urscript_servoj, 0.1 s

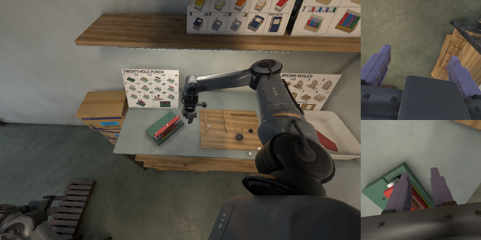R joints 81 74 -101 105 -72 -7 61, 400 -440 133, 0 -1 -100, -85 52 0, 33. L joints 34 6 -3 74 21 -110 15, 604 303 151, 0 0 -100, 58 -82 0, 94. Torso joints 570. Base. Camera 200 -57 810, 31 -44 -85, -82 -57 0
servoj([1.4210, 1.2900, -1.7579, 1.8254, -1.2642, -0.1259, 1.0697]) # right
rq_move(167) # right
servoj([0.6015, 0.1088, -0.0599, 1.2969, 0.3680, -1.9168, 0.2535]) # left
rq_move(0) # left
set_torso([0.570])
set_base([0.000, 0.000, 0.0000])

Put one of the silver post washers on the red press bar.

servoj([1.3635, 1.4301, -1.7672, 1.8668, -1.1973, -0.1462, 1.1027]) # right
servoj([0.6022, 0.1093, -0.0610, 1.2960, 0.3678, -1.9165, 0.2542]) # left
